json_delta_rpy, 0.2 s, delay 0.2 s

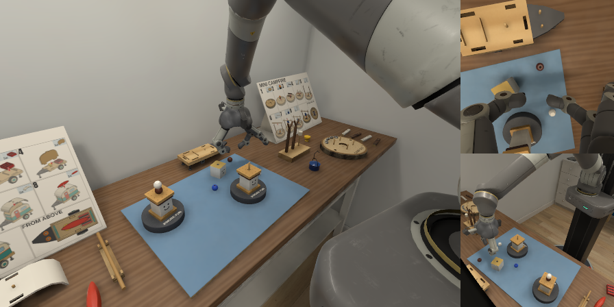R 713 -30 892, 10 -4 -99, 3 -100 4, 34, tips 0 -32 157, 30 124 158, 0 26 159, -30 123 158. Base. Camera 48 324 1297, 78 -39 -49, -45 -89 0

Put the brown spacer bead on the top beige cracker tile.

{"arm": {"position": {"x": 10.0, "y": -2.0, "z": -15.0}, "rotation": {"roll": -0.1, "pitch": -0.3, "yaw": -0.7}, "grip": 0.22, "thumb": {"thumb_x": 0.0, "thumb_y": 1.3, "thumb_z": 1.2}, "index": {"index_x": 0.0, "index_y": 1.4, "index_z": -1.3}, "middle": {"middle_x": 0.0, "middle_y": 2.2, "middle_z": 1.3}, "ring": {"ring_x": 0.0, "ring_y": 1.8, "ring_z": -1.5}}}
